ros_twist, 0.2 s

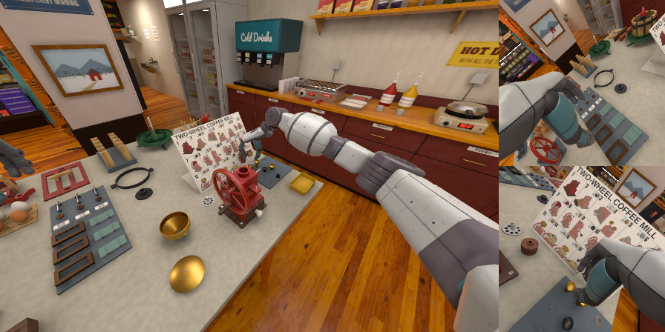R 906 -261 113, 0 0 -100, 66 75 0, 41, tips 21 27 153, 33 89 154, 9 89 154. L 666 424 336, 0 0 -100, -98 -18 0, 83, tips 22 -6 153, 34 -109 155, 9 -109 154. Base. Head -18 37. Camera 212 -27 603, 76 -25 -61, -31 -95 0

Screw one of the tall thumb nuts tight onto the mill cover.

right_twist: {linear: {x: 0.001, y: 0.000, z: -0.026}, angular: {x: 0.00, y: 0.00, z: 0.00}}
right_gripper: {position: 0.042}
right_thumb: {thumb_x: 0.000, thumb_y: 0.000, thumb_z: 0.000}
right_index: {index_x: 0.000, index_y: 0.000, index_z: 0.000}
right_middle: {middle_x: 0.000, middle_y: 0.000, middle_z: 0.000}
left_twist: {linear: {x: 0.000, y: 0.000, z: 0.000}, angular: {x: 0.00, y: 0.00, z: 0.00}}
left_gripper: {position: 0.083}
left_thumb: {thumb_x: 0.000, thumb_y: 0.000, thumb_z: 0.000}
left_index: {index_x: 0.000, index_y: 0.000, index_z: 0.000}
left_middle: {middle_x: 0.000, middle_y: 0.000, middle_z: 0.000}
cmd_vel: {linear: {x: 0.000, y: 0.000}, angular: {z: 0.00}}
head: {pan: 0.00, tilt: 0.00}
